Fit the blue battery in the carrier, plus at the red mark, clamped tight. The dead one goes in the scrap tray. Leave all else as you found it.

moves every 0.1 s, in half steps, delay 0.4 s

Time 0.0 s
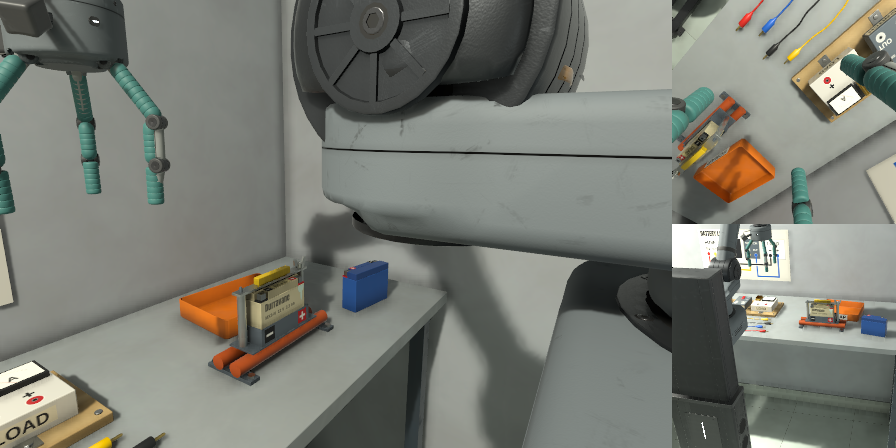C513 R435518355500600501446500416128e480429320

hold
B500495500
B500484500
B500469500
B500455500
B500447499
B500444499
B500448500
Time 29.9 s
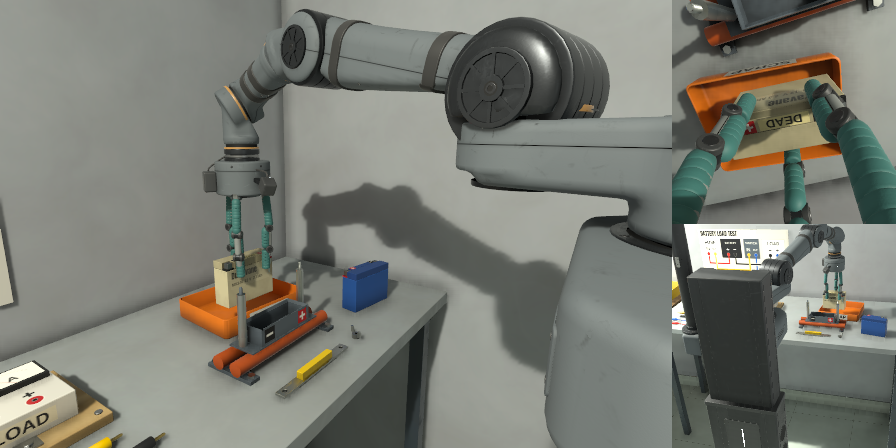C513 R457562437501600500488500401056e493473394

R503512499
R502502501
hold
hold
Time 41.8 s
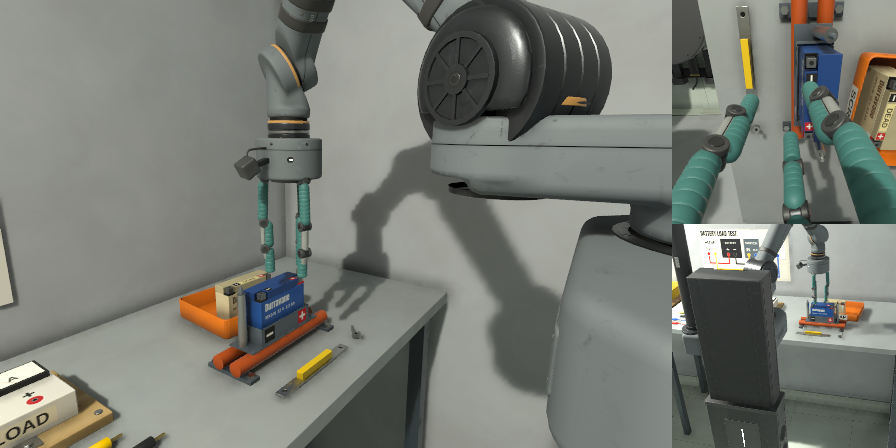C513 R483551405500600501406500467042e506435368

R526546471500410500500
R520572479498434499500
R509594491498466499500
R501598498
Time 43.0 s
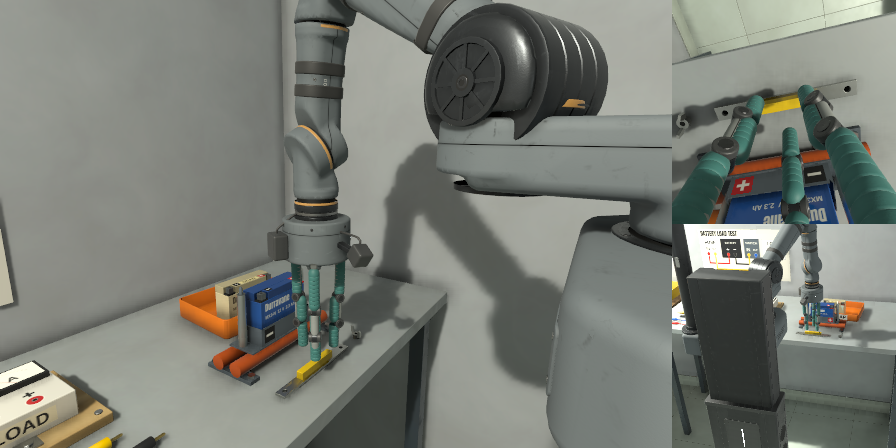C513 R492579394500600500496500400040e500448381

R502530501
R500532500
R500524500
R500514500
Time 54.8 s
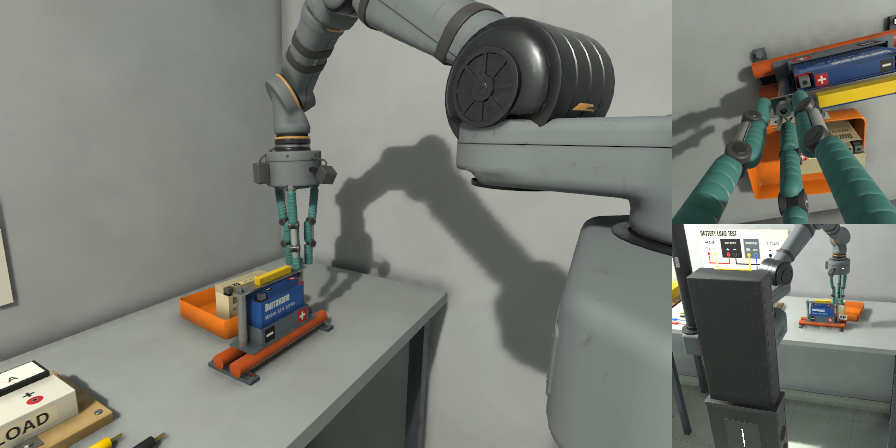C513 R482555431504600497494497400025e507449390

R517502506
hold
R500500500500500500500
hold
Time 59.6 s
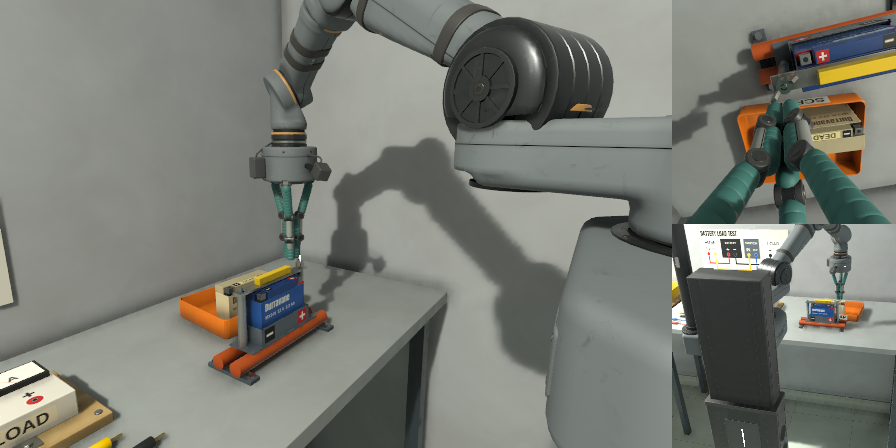C513 R481554436500600500494500400002e508451392

R467500456
R448500478
R441500506
R454500532
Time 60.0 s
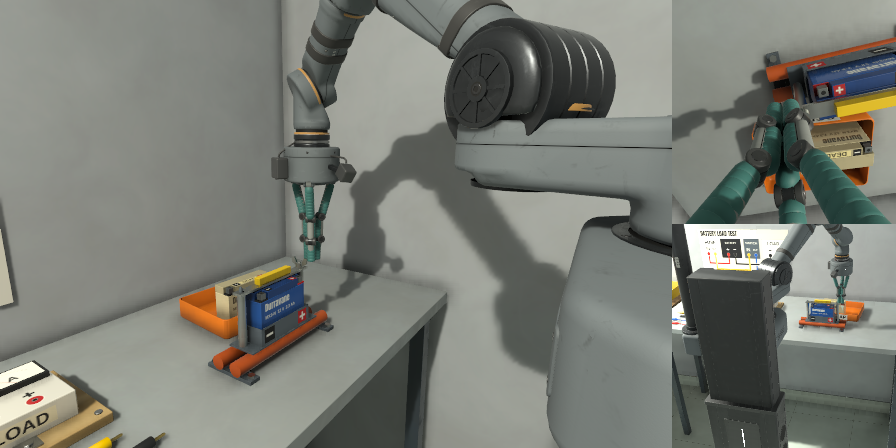C513 R488554429499600501494501400002e510444387

R479502550
R506500557
R532500551
R548500525
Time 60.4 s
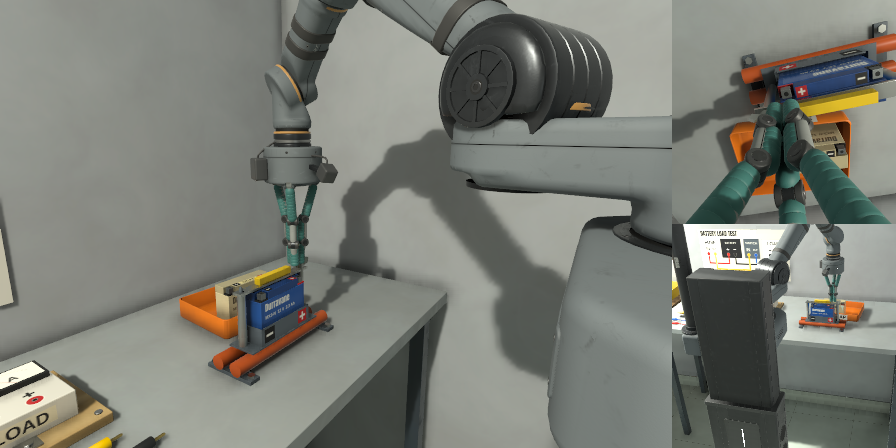C513 R478554426501600500494500400002e504448387

R549496496502500501510
R534486491
R514478491498500499528
R489482483
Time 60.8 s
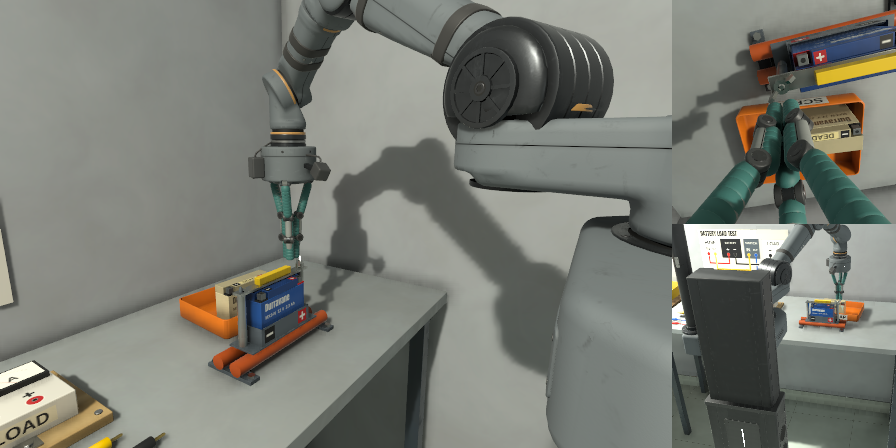C513 R481554436500600500494500400002e508451392

R473494470
R477500475
hold
hold
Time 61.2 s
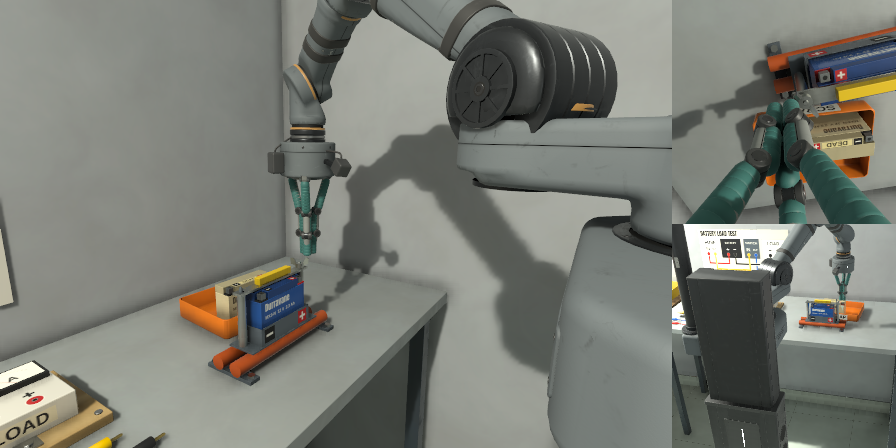C513 R486551435499600500494500400004e511446390

R504500502500500500500
R500500500
hold
hold
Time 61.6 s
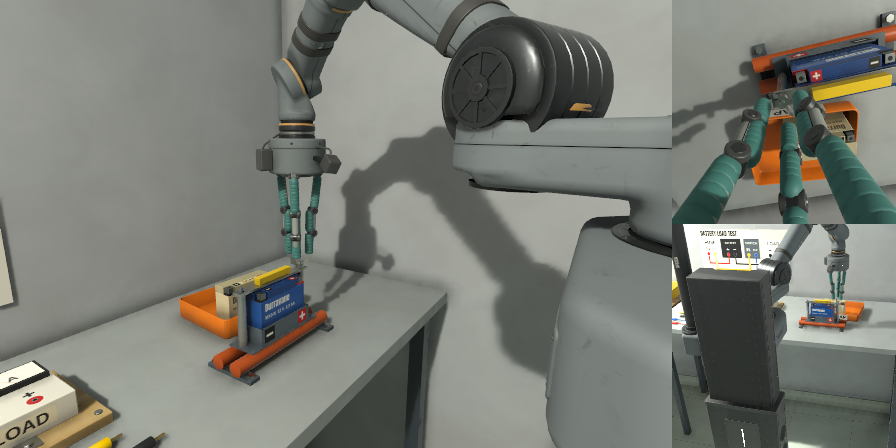C513 R482551430500600500494500400030e509446388

hold
R499518502500492500500
R499534502500486500500
R499530502500490500500
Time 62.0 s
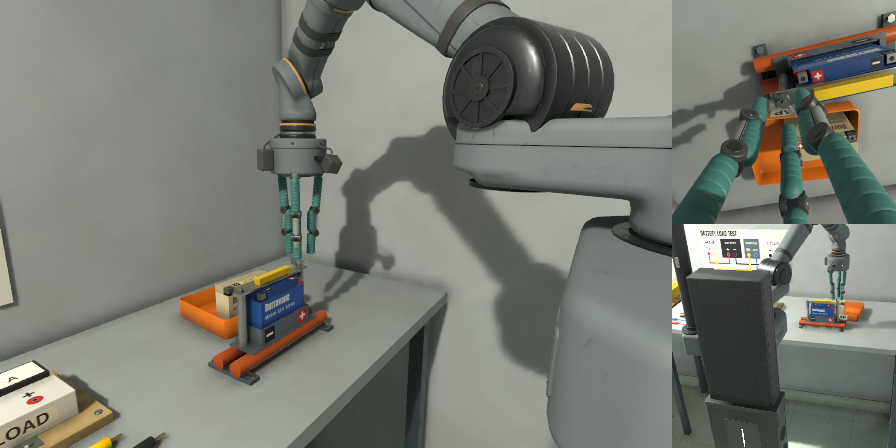C513 R483551430500600500494500400030e509446388

R499516502
R500506500
hold
hold
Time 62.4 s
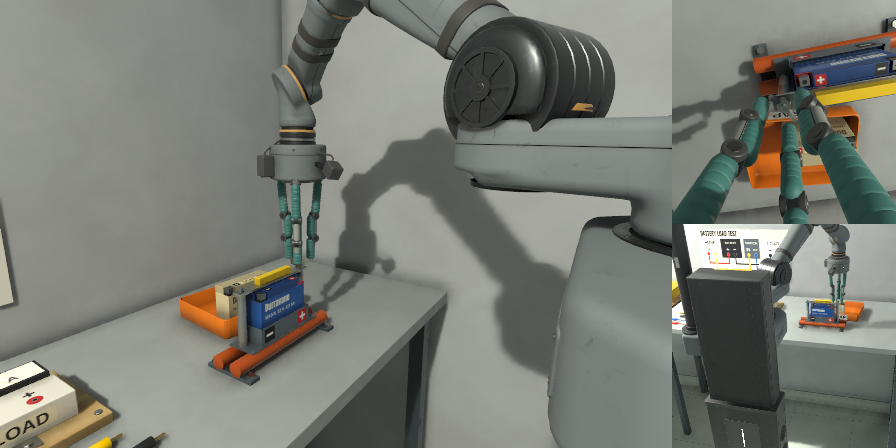C513 R483555431500600500501500400030e508448390

R500500500500500500470
hold
hold
hold
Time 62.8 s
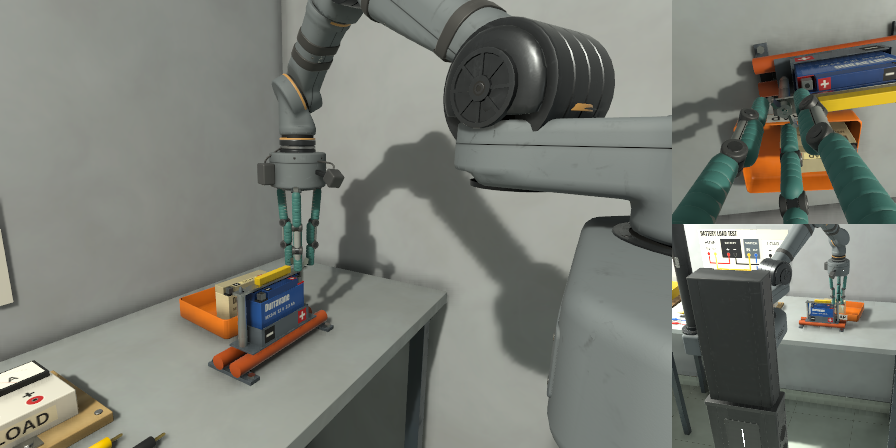C513 R482557431500600500501500400030e507449390

hold
hold
hold
hold
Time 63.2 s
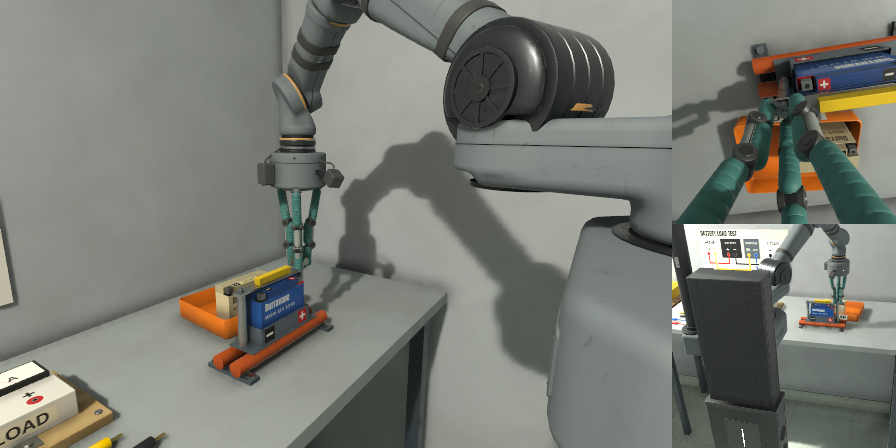C513 R482557431500600500501500400017e507449390

hold
hold
R499498502501536498500
R501498503501572498500
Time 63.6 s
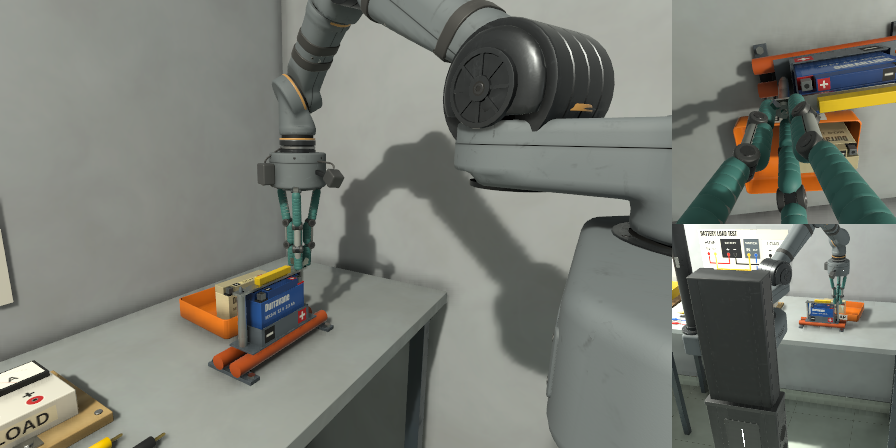C513 R482557431500600500501500400015e507449390

R502498501503582499500
R502498501503582499500
R500498500501584498500
R500498500501584498500
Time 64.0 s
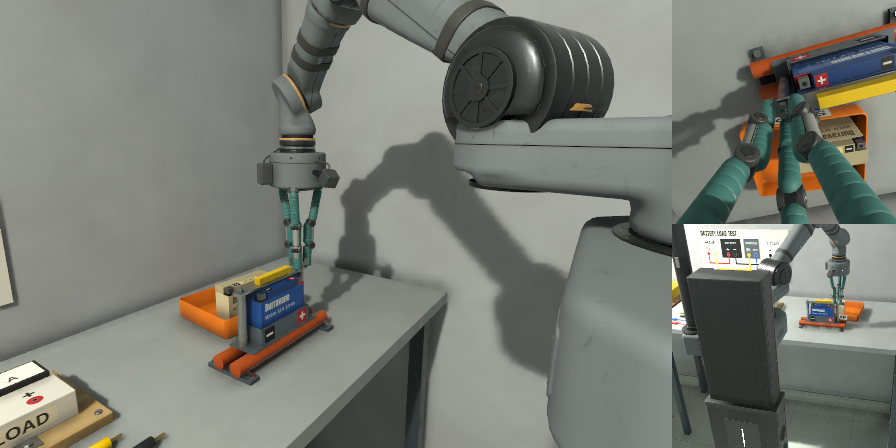C513 R483557431500600499474499403015e507449390

R500498500501584498500
R500498500501586498500
R500498500501584498500
R500498500501580498500
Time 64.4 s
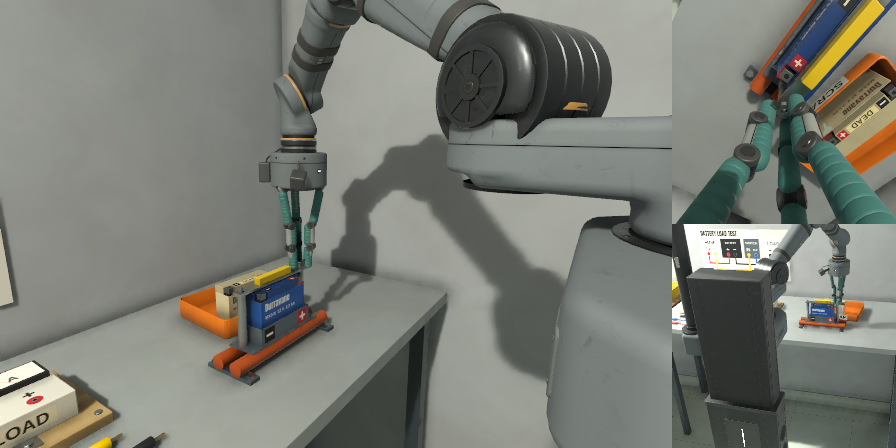C513 R483557431499600500422499437015e506450389

R500500500501552498500
hold
hold
hold
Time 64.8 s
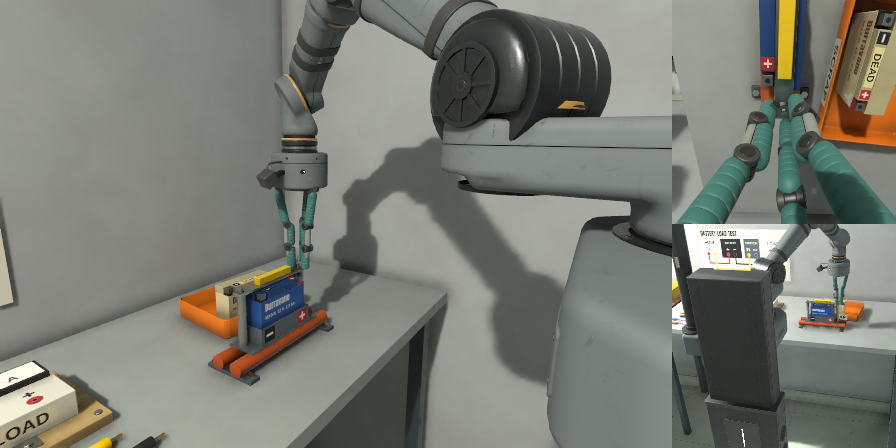C513 R483557431499600500400499493015e506450387

R499500502499506497513
hold
R498500499
R499500497500500500500
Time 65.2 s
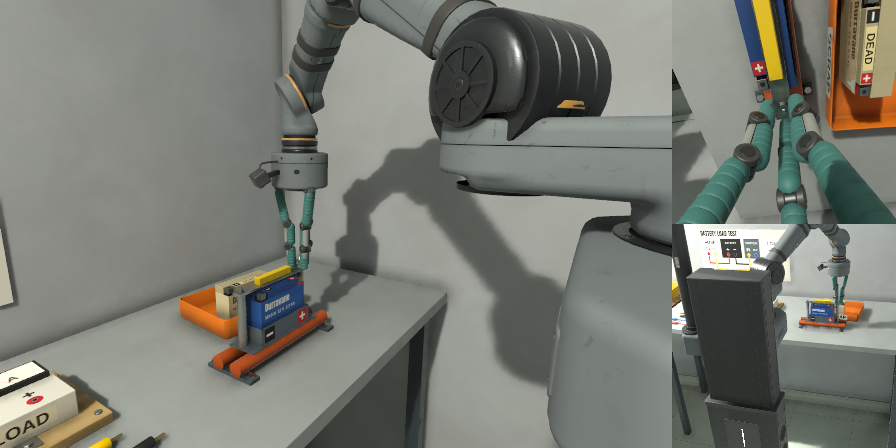C513 R483557431499600500400499500015e506450387

hold
hold
R500484500
R500456500
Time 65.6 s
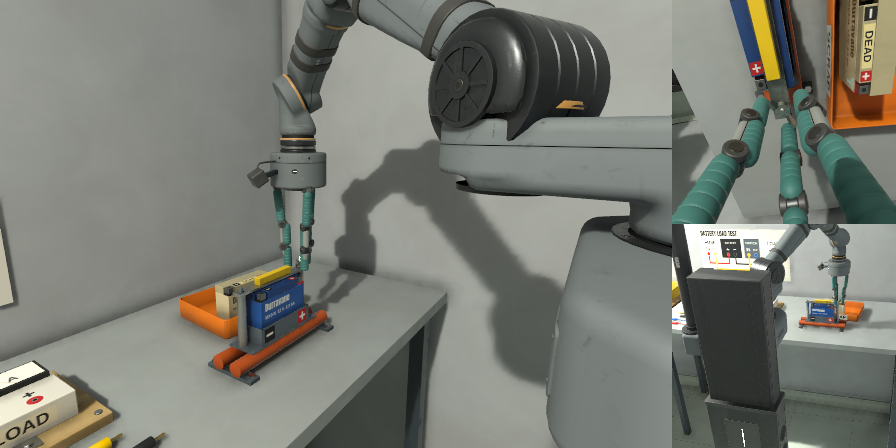C513 R483557431500600500400500503028e505451387

R511430497
R525418490
R545420483500500500540
R566434478500500500540e542450459
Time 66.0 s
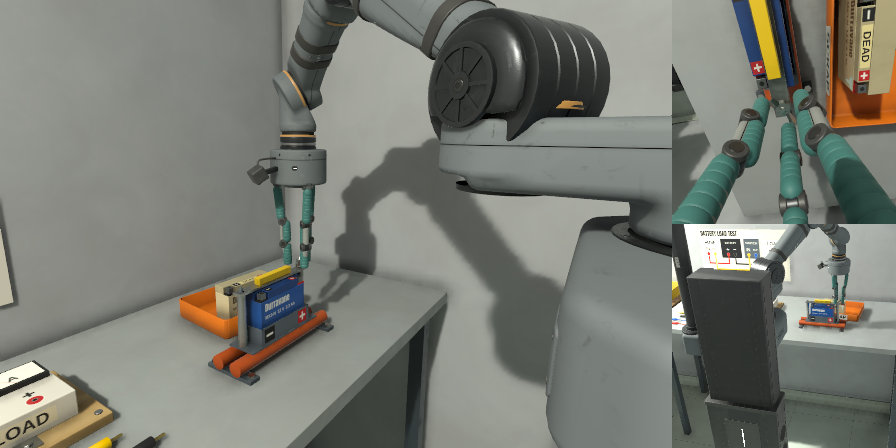C513 R483552431500600500400500503028e506448386

R577444472498500499540
R581448470498500499540
R572454474498500499540
R558464480496500498540
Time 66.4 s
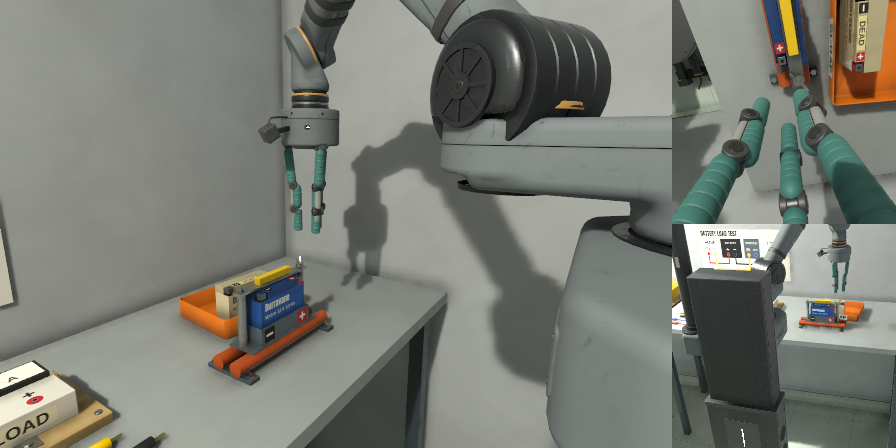C513 R492535428499600501400499503034e514437378

R536480487
R514494494
R503500499
hold
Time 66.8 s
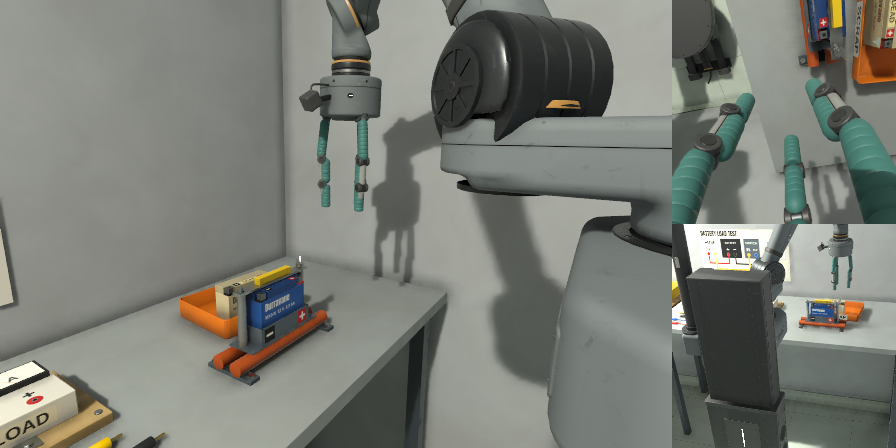C513 R508525422499600501400499502068e524428369

hold
hold
hold
hold
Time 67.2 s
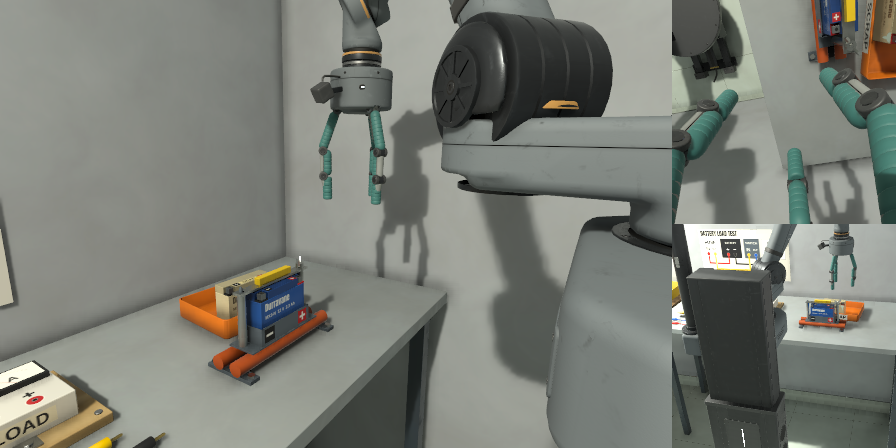C513 R509524421500600500400500502090e524428369

hold
hold
hold
hold
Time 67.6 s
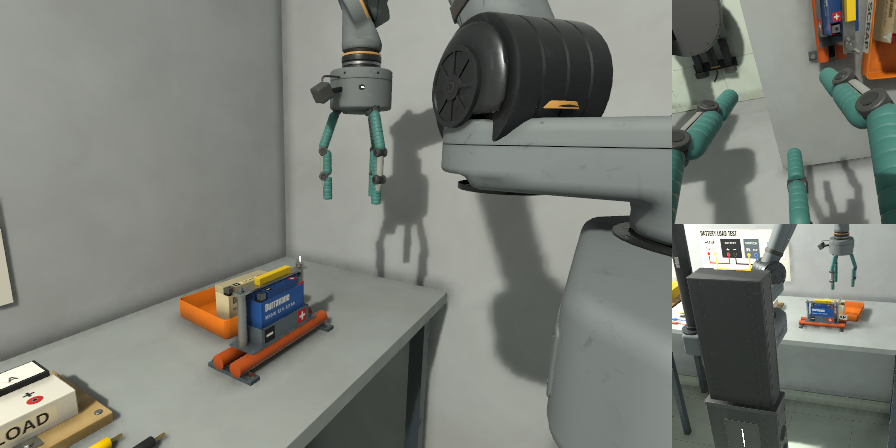C513 R509524421500600500400500502090e524428369

hold
hold
hold
hold
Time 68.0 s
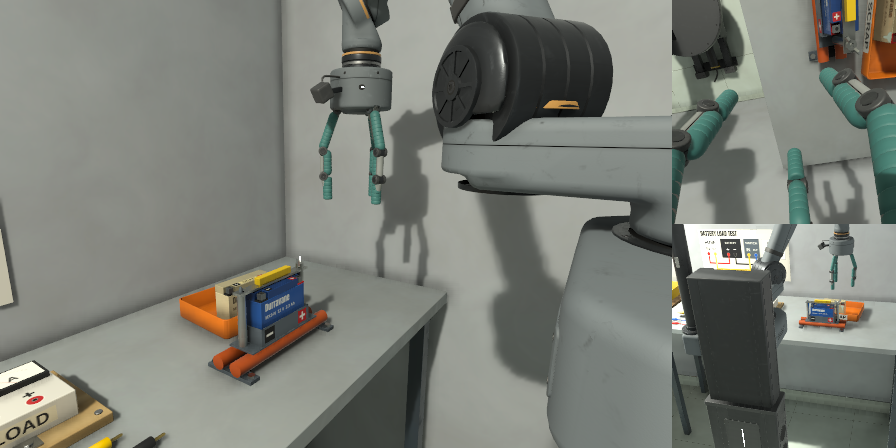C513 R509524421500600500400500502090e524428369

done
